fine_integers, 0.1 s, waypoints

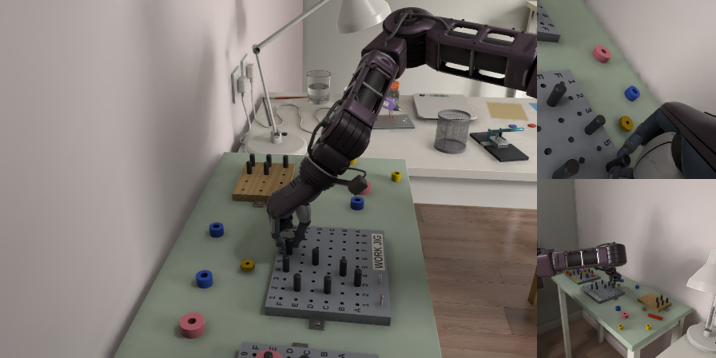R 521 -36 38, 0 0 -100, 91 42 0, 3, tips 13 29 104, 14 50 105, 6 38 53, -9 35 47, -18 35 43. Base. Camera 403 672 538, 18 -87 -47, -98 -19 -3
52108,-3556,3786,-16942,-26450,16,264,1250,2894,10423,1355,5025,10540,552,3813,5250,-883,3512,4711,-1842,3493,4310,0,0,0

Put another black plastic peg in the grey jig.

52106,-3561,3783,-16947,-26443,98,776,1262,2557,10400,1334,5342,10515,550,3814,5241,-853,3484,4727,-1782,3406,4303,16,58,1
